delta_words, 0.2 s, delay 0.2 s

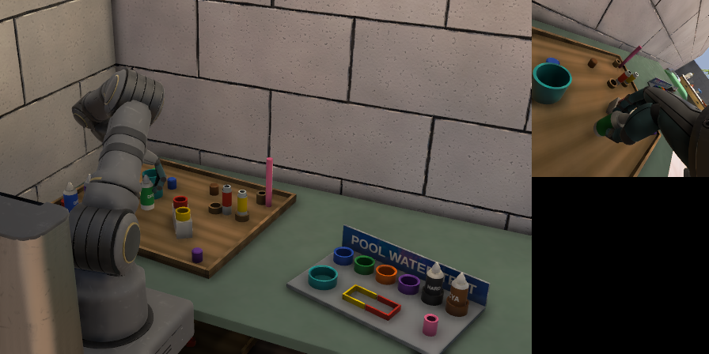R -255 741 1471, 0 100 0, 100 0 2, 24, tips 12 20 105, 20 56 105, 5 58 105. Base. Camera 1692, 1 44 90, 100 -2 0

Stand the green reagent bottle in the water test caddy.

R right 46 up 42 near 20 tipaway 0 close 15t501511498i499493498m500496499 B500500500
